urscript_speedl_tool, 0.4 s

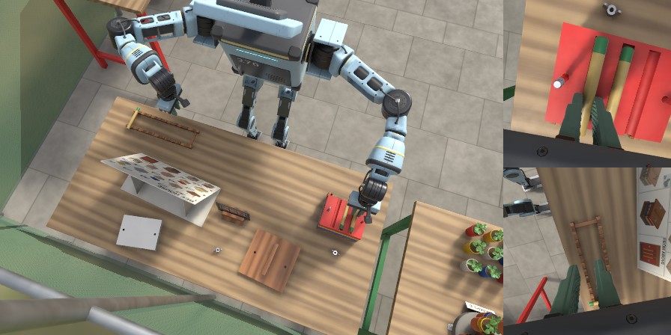R -348 1260 698, 0 100 0, -35 0 -94, 20. L 374 1407 302, -7 98 -18, -94 0 35, 14. Base. Camera 1540, -3 94 33, 100 3 0

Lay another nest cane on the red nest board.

speedl(in_tool([0.000, 0.000, 0.000, 0.00, 0.00, 0.00]), a=5) # right
rq_move(209) # right
speedl(in_tool([-0.007, 0.001, 0.023, 0.00, 0.00, 0.00]), a=5) # left
rq_move(255) # left
set_base([0.000, 0.000, 0.000])
